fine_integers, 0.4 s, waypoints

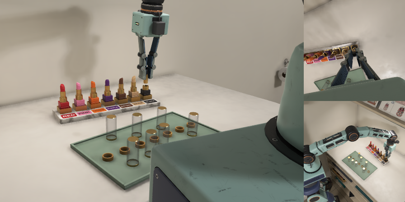R 723 -130 101, 8 2 -100, 19 -98 0, 14. Camera -92 263 328, 84 -43 -34, -44 -90 4
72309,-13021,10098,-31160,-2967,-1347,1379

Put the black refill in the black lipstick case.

72341,-13034,9572,-31166,-2971,-1364,1192
